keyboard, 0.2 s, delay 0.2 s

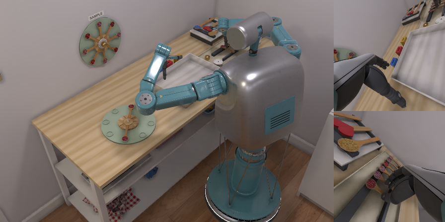R 374 1263 1952, 0 100 0, 71 0 71, 24, tips 15 28 124, 24 67 125, 6 66 125. L -48 1148 1535, 0 100 0, 25 0 -97, 96, tips 15 12 123, 21 -106 124, 4 -106 125. Base. Camera 2120, -1 68 73, 100 2 0

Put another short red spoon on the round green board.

R> f8 x13 thumb 0 2 0 index -1 -4 0 middle 0 -3 0
